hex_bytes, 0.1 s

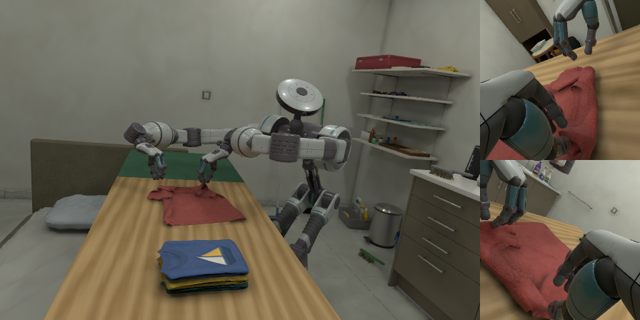R -343 470 1517, 24 95 -22, 70 -33 -64, 25, tips 21 35 153, 30 81 155, 6 80 154. L -118 483 1581, -12 98 -13, 67 17 72, 15, tips 22 -42 152, 30 -76 154, 6 -78 154. Base. Camera 551, 3 22 97, 99 -11 0

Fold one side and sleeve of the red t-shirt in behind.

80281F76B83D7BF8CECB38008008008008008008008008007D57C27897C77F3805DD4800800800800800800800800800800800800
